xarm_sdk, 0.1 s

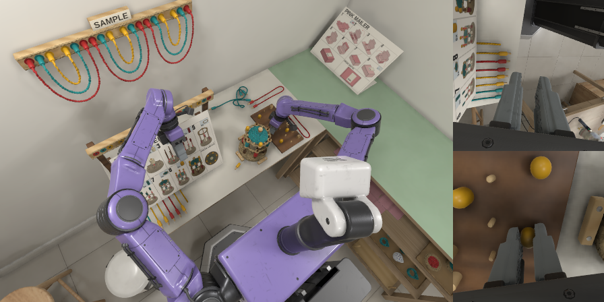R 454 -456 29, 0 0 -100, -26 96 0, 17. L 470 67 312, -50 1 -87, -87 2 50, 19. Base. Camera 122 215 1096, 31 -33 -89, -59 -80 9
right.set_servo_cartesian([454.2, -456.4, 29.2, -179.8, 0.1, -164.7])
right.set_gripper_position(151)
left.set_servo_cartesian([470.3, 67.5, 312.3, 150.1, 0.2, -91.4])
left.set_gripper_position(168)
base.move(0.0, 0.0, 0.0)

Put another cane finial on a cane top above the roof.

right.set_servo_cartesian([454.3, -456.5, 33.4, -179.9, 0.0, -164.7])
right.set_gripper_position(119)
left.set_servo_cartesian([470.5, 67.6, 312.2, 150.1, 0.2, -91.4])
